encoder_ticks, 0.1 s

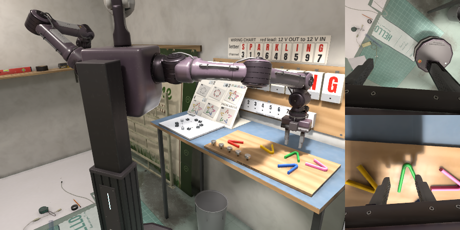R joints 103 95 -118 65 -76 5 -100, 293 -697 72, 0 0 -100, -33 -94 0, 47. L joints 16 135 -17 114 -73 41 107, 327 462 331, 0 0 -100, 0 -100 0, 110. Torso joints 797. Base. Camera -777 -601 571, 86 40 -33, 40 -91 -5
3225,3124,703,2785,1182,2105,913,47,2232,3586,1852,3348,1217,2513,3265,110,797,0,0,2048

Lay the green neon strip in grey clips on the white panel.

3205,3108,686,2748,1210,2130,889,47,2231,3586,1852,3348,1217,2513,3265,110,797,0,0,2048
